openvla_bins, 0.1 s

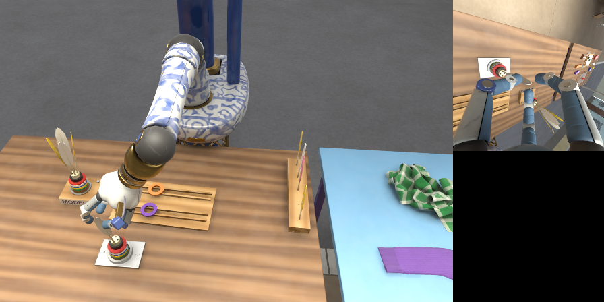R -282 147 792, -60 62 51, -74 -67 -4, 26, tips 0 -21 146, 18 11 147, -18 11 147. Base. Camera 885, 1 -72 -69

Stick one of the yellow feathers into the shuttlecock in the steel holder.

140 122 126 129 127 124 46 128 128 128 128 128 128 128 128 128 128 128 128
